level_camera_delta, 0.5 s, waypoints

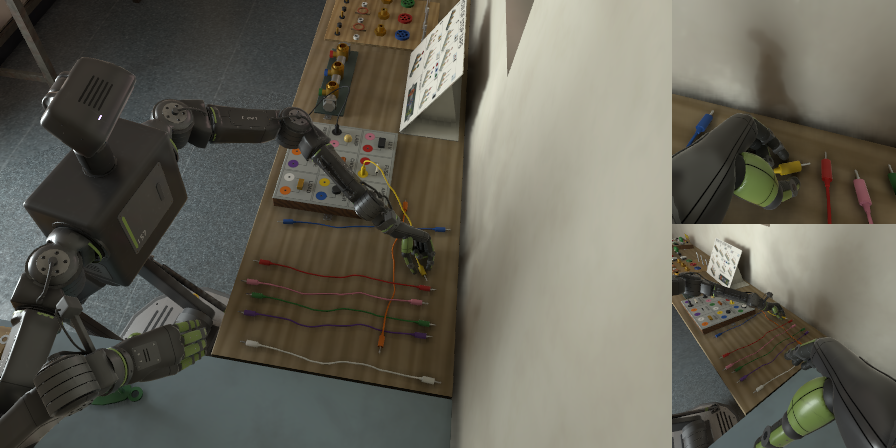R -277 869 382, -17 87 47, 94 -1 34, 96, tips 15 -12 123, 21 106 124, 4 106 125, -13 107 122, -28 104 102. L 258 1231 749, 22 70 -68, -95 0 -31, 13, tips 15 -27 124, 15 -67 125, 7 -43 74, -10 -40 65, -21 -39 59. Base. Camera 1247, 2 81 59, 100 -2 0

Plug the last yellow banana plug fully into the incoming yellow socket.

R499500500t500500500 L501508498500501500501t500500500i499500500m500500500r500500499l500500500 B500500500
